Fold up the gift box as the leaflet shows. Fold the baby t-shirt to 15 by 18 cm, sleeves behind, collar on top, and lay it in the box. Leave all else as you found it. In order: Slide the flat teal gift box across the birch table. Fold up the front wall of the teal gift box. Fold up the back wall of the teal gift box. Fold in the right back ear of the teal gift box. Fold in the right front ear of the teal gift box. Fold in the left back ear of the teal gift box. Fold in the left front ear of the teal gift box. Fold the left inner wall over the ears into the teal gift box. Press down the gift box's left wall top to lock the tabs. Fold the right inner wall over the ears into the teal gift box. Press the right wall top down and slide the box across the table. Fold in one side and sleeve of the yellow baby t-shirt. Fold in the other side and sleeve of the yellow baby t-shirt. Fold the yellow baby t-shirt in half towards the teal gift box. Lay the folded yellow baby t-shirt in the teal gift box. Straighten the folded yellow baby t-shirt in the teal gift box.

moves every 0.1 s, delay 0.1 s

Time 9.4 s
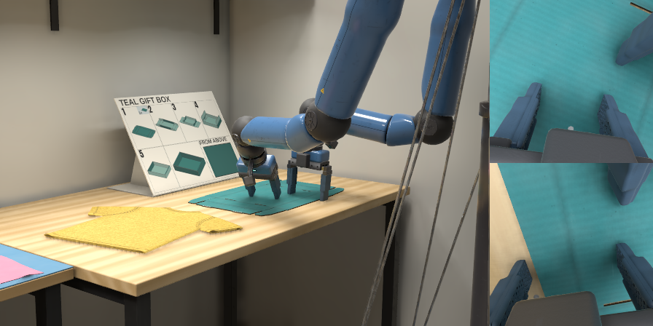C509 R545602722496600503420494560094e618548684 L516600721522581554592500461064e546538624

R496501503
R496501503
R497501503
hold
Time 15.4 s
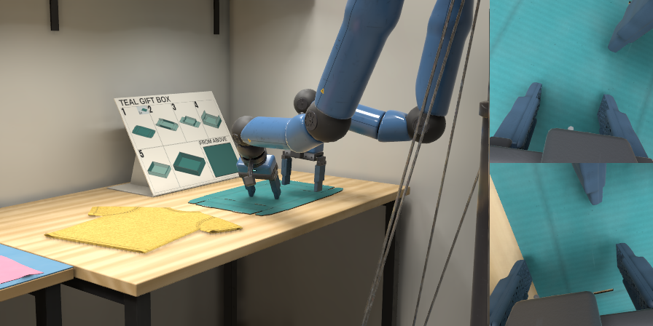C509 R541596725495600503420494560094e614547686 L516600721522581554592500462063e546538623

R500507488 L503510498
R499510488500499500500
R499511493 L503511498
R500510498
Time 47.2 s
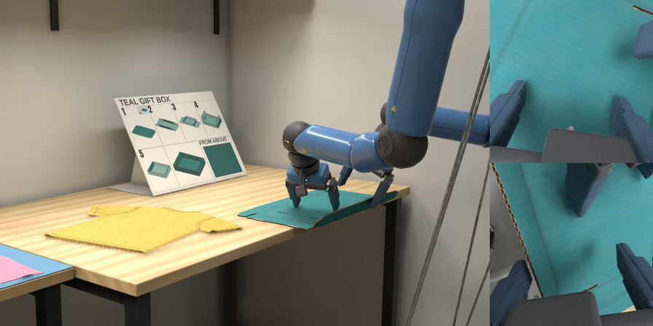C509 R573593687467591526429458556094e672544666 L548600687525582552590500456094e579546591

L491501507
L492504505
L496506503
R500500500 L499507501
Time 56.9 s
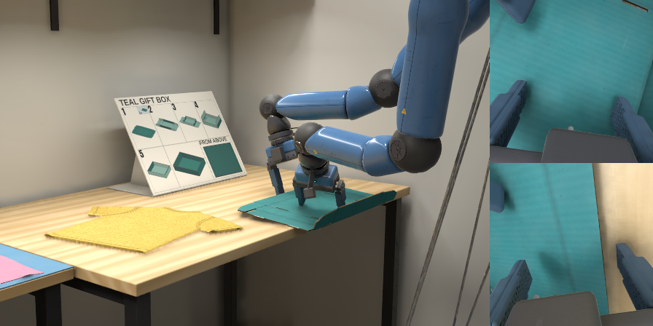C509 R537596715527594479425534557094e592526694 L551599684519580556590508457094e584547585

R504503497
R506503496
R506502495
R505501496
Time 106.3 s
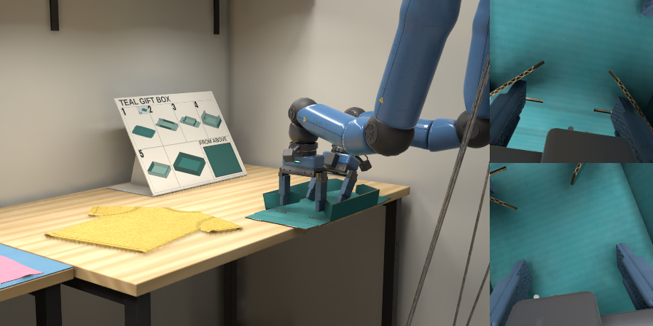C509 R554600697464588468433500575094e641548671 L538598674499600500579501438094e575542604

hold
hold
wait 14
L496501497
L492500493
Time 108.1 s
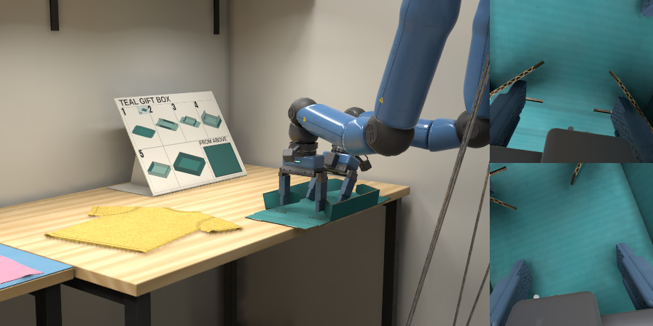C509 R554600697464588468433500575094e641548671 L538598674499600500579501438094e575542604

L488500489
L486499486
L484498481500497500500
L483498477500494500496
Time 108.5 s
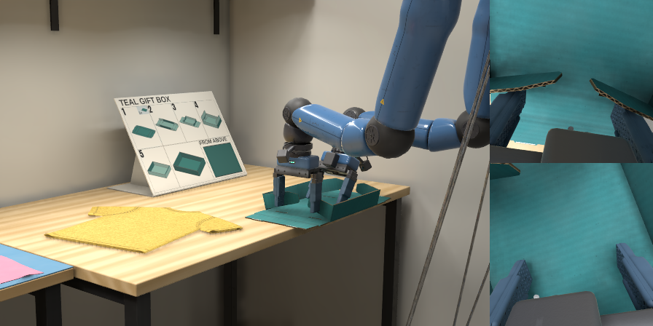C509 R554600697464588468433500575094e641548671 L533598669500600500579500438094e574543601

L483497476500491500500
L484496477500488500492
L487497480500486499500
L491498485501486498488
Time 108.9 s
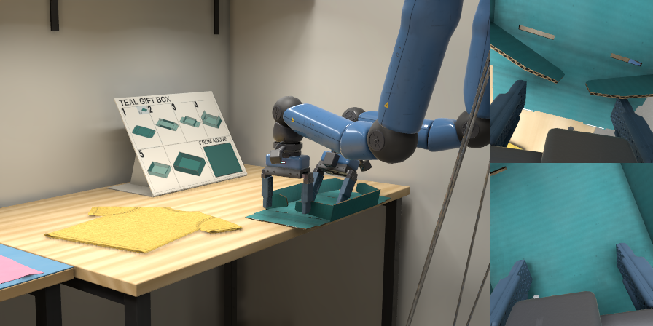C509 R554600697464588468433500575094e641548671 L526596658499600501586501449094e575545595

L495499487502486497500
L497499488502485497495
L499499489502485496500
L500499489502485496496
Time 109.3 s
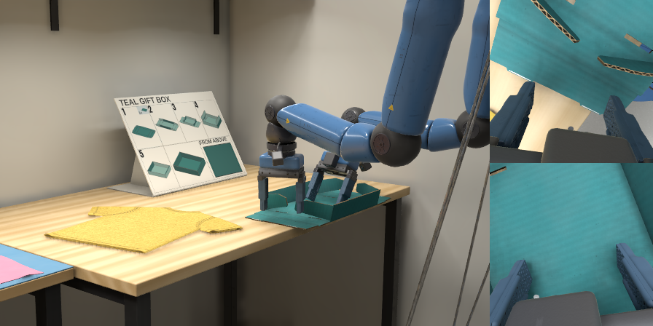C509 R554600697464588468433500575094e641548671 L524595652503600504595499470077e576546591

L501500490502485496500
L502500490502484497496
L502500490502484496500
L501500491502485496496
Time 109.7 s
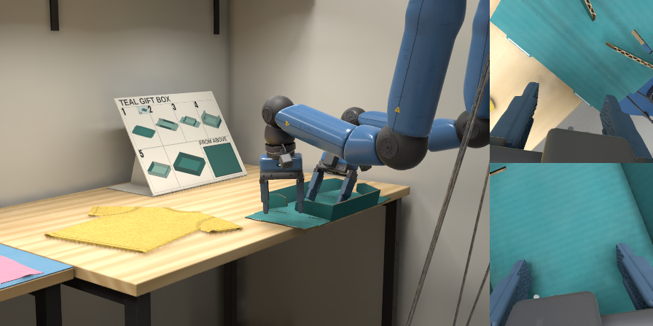C509 R554600697464588468433500575094e641548671 L525594646507599509600494493069e578547587

L502501491501486495500
L502502491501486495496
L502502490501485495500
L502502490501485494496
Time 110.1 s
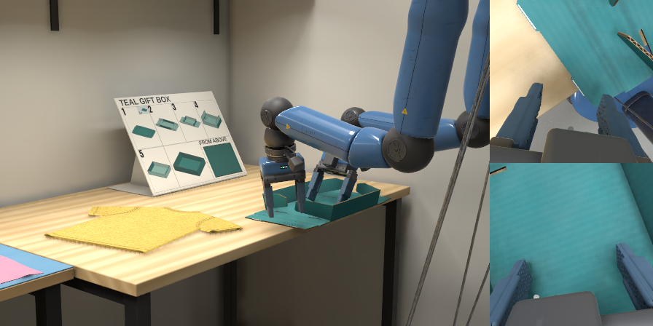C509 R554600697464588468433500575094e641548671 L526594642511598514598487516061e580547584

L502502491501485494500
L502503491501485495496
L503504492501486495500
L502504493501486494497
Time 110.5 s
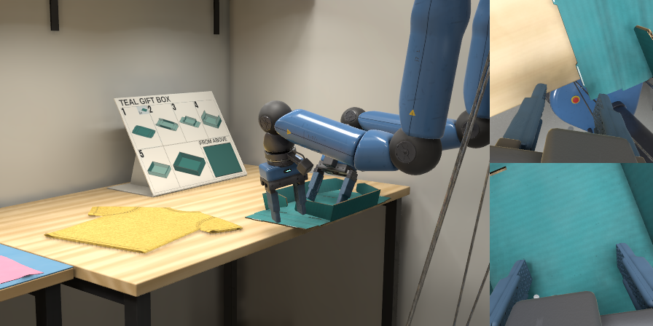C509 R554600697464588468433500575094e641548671 L528595637515597519590479538053e583548581

L502504494501485494500
L502505495501485494500
L502508496502486493500
L502512497502487492500
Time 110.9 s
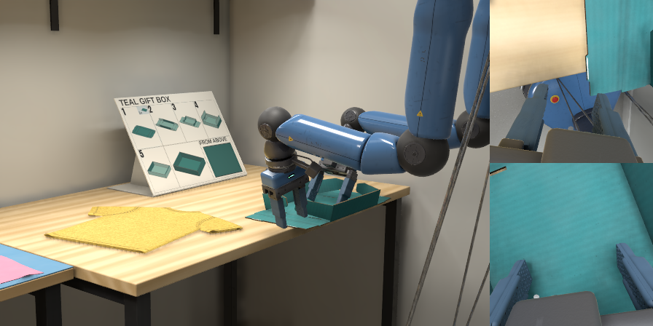C509 R554600697464588468433500575094e641548671 L529597634519595524577470557050e586548578

L502516498502487492500
L501518499502488492500
L501519501501492495500
L501518502500496498500
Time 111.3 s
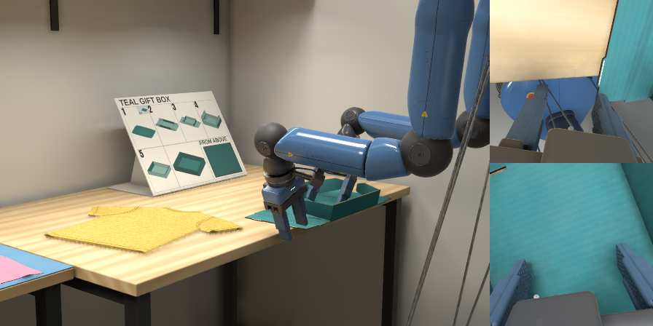C509 R554600697464588468433500575094e641548671 L530603633525591532560459569050e587548578

L501515502500498499500
L500512503
hold
L499502501
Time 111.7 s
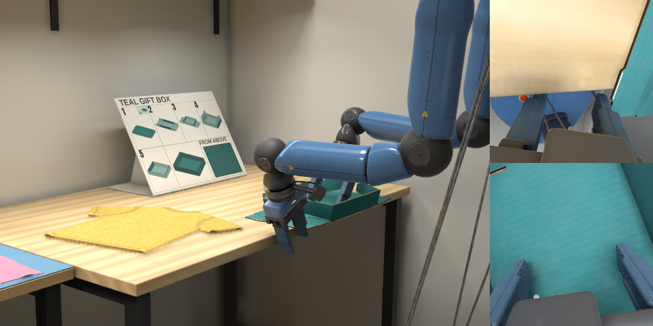C509 R554600697464588468433500575094e641548671 L531610633525591534556458571050e586548578

L499501501
hold
hold
L501500503
L502498504
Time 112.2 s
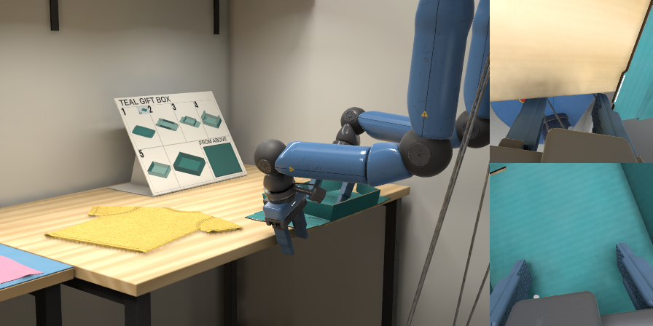C509 R554600697464588468433500575094e641548671 L531610633525591534556458571050e586548578

L501495503
L499492502
L500489503
L501486504
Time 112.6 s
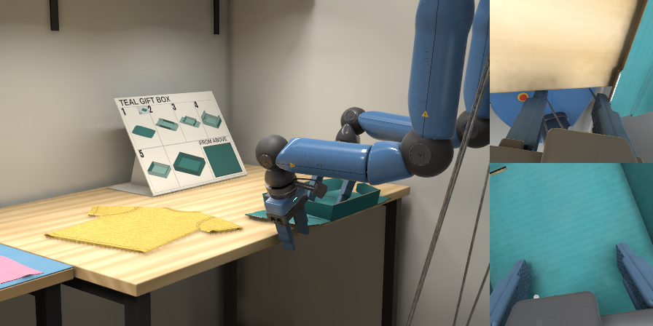C509 R554600697464588468433500575094e641548671 L532607634525591533556458571050e587548577

L502484505
L502484506
L503485507499500500500
L504485508498500501500
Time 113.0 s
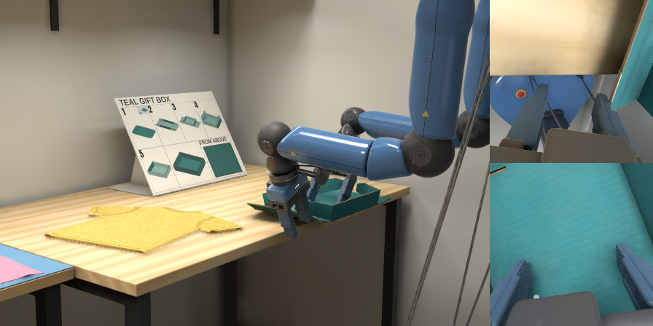C509 R554600697464588468433500575094e641548671 L533600636525591533556458572050e587548577

L505485509498500502500
L506486510497500502500
L507486511496500503500
L507488511496500503500
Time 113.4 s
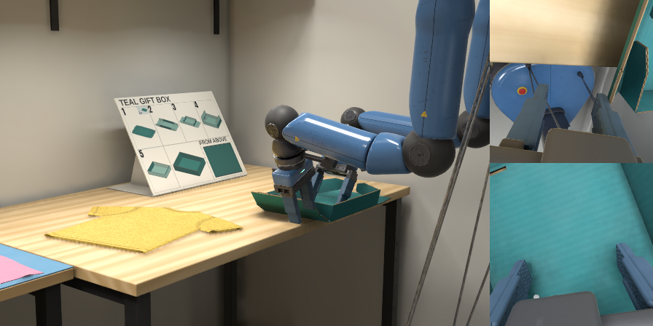C509 R554600697464588468433500575094e641548671 L536593639522593529558464573049e588548577

L504493508497500502500
hold
hold
hold
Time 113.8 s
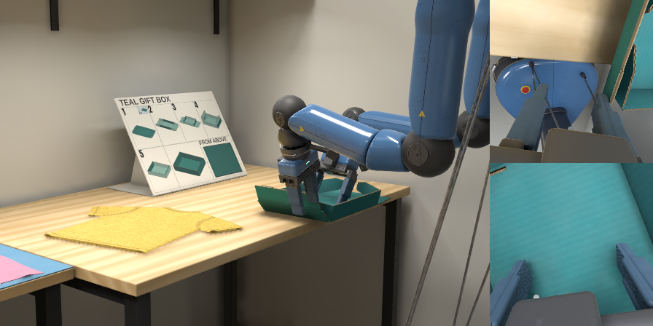C509 R554600697464588468433500575094e641548671 L537590641519595526558468575050e588548577

L501497508498501501500
L502492515495501503500
L499491520493500505500
L494493524493499506500
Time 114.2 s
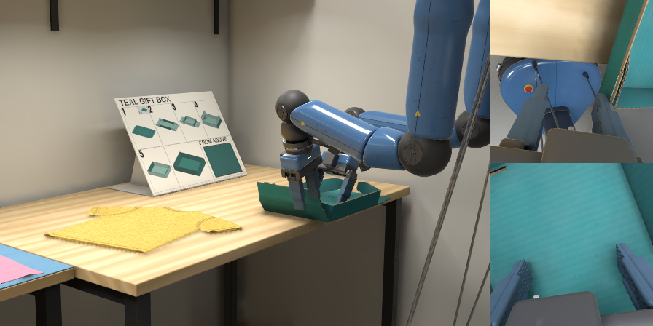C509 R554600698464588469434500575094e641548672 L538588644516596521560474575049e586548579

L490495527493499506500
L490495527493500505500
L490496527494500505500
L490498527495499504500
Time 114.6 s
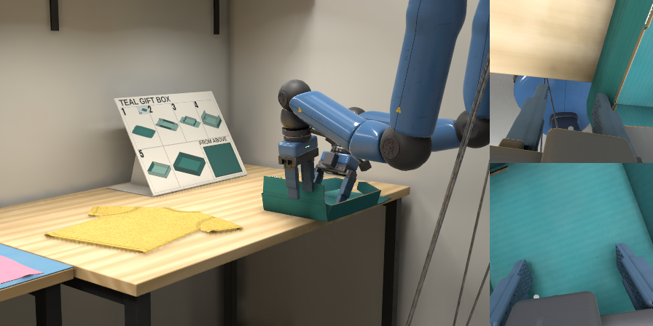C509 R554600698464588468434500575093e641548672 L535585655508599510562487578050e580547588

L491499525495499504500
L494500522495500504500
L497502518496500504500
L498502514497499503500
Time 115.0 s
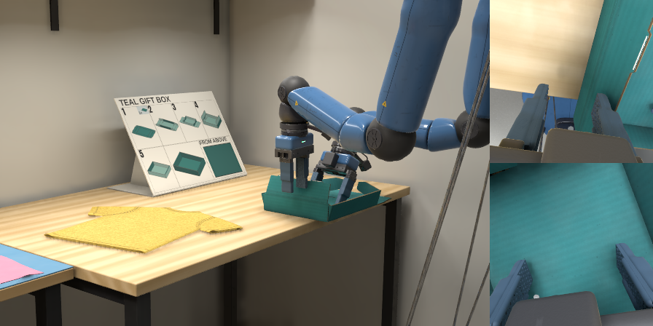C509 R554600698464588468434500575093e641548672 L532585664502600502562498578049e574544598

L499502510
hold
hold
hold
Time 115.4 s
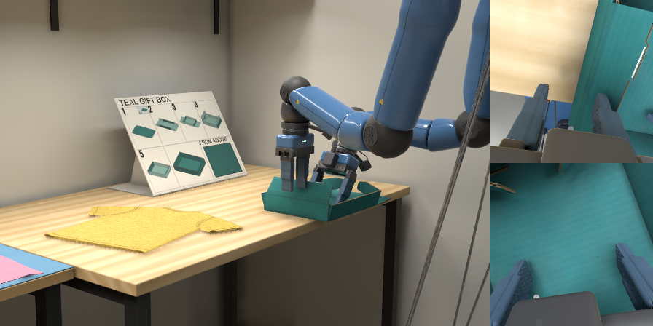C509 R554600698464588468434500575093e641548672 L532585667500600499562501579049e574543601

hold
L498503502501501500500
L498504501501502500500
L498506501500502500500
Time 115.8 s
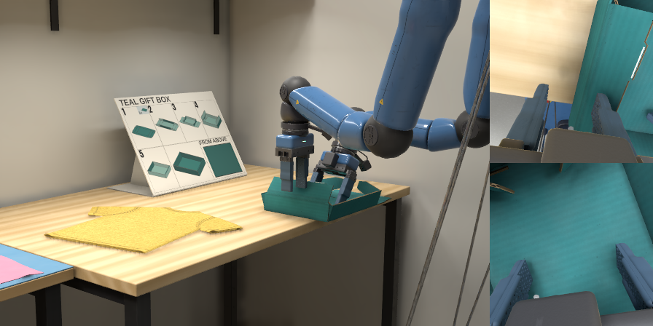C509 R554600698464588468434500575093e641548672 L532585667500600500563500578050e574543601

L499508501500501500496
L500510501
L500510502499499501492
L501510503
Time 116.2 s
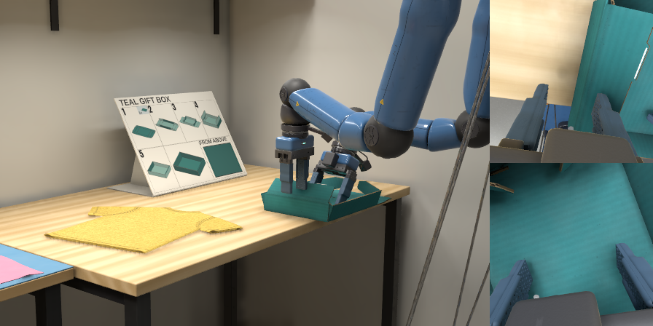C509 R554600698464588468434500575093e641548672 L532587668500600501564499577050e574543601

L502509503499500500488
L501509503
L502508503499500500484
L501508502
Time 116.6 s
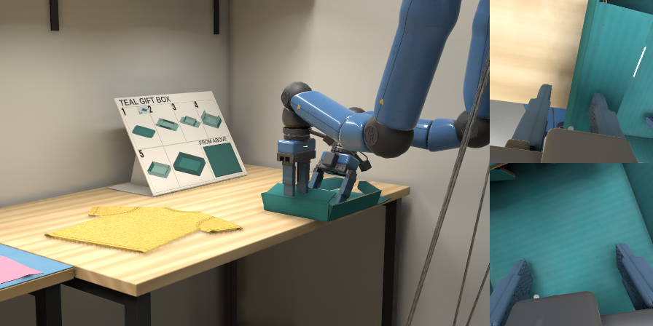C509 R554600698464588468434500575093e641548672 L533589669500600501564499577036e574543602

L500508501
L499507500
hold
hold
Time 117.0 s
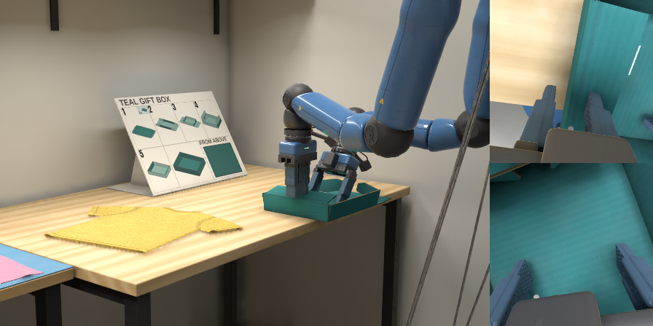C509 R554600698464588468434500575093e641548672 L534590670500600501564500577034e574543602

L496501496499500500503
L494497493499500501506
L492496491
L491496490499500500510
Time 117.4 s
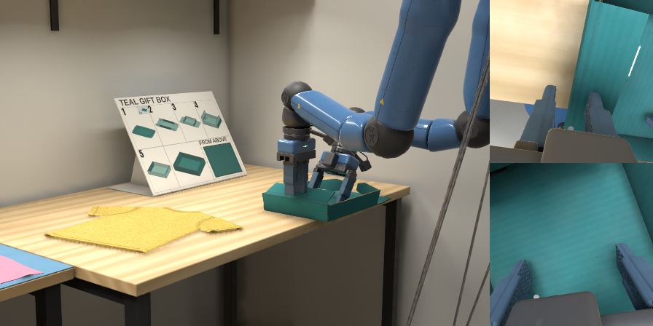C509 R554600698464588468434500575093e641548672 L533588668499600501564500577034e574543601

L491495490
L492494491
L494495493
L497495497
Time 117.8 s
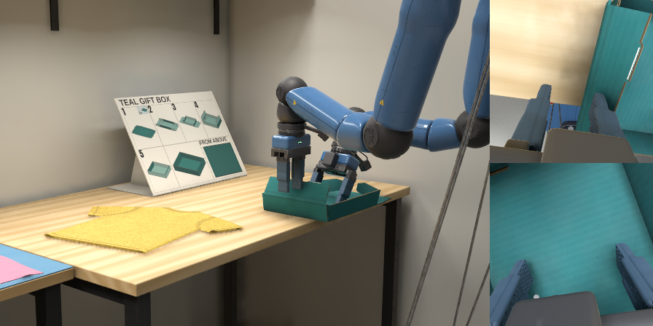C509 R554600698464588468434500575093e641548672 L529585664499600500564500577044e573543600

L499495499
L499496501500500500503
hold
hold
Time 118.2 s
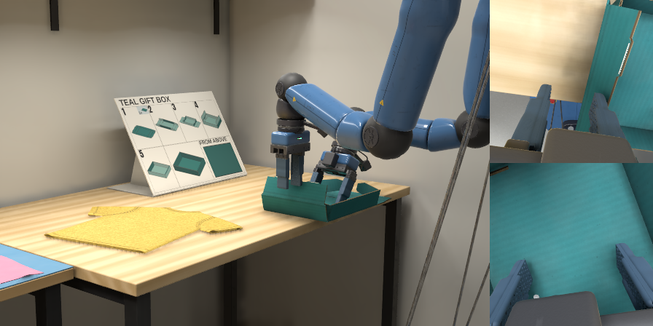C509 R554600698464588468434500575093e641548672 L529583664499600500564500577044e573543600

hold
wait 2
L501501503
L503502506
L504503506
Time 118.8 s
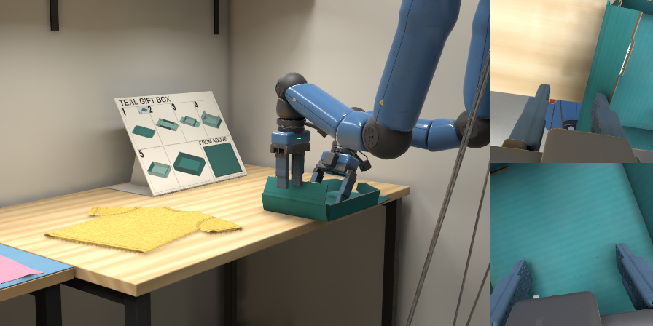C509 R554600698464588468434500575093e641548672 L529583664499600500564500577046e573543600

L504503506
L503505506
L503507506500500500497
L503508506
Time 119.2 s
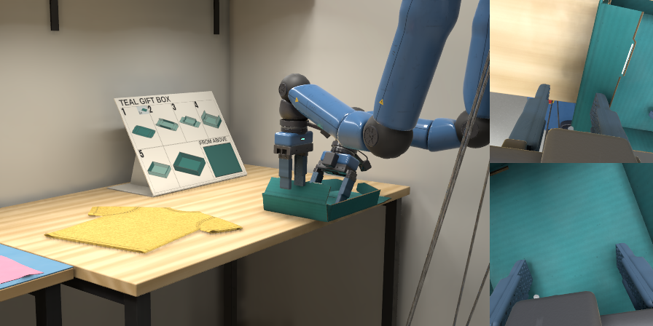C509 R554600698464588468434500575093e641548672 L531584666499600500564500577047e574543601

L503510505500500500494
L503511505
L503512505499500500497
L503513504
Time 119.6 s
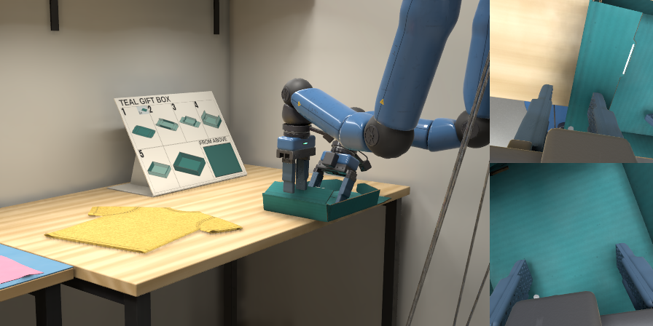C509 R554600698464588468434500575093e641548672 L533587669499600501564500577041e574543601

L501513503
L500509501
hold
hold
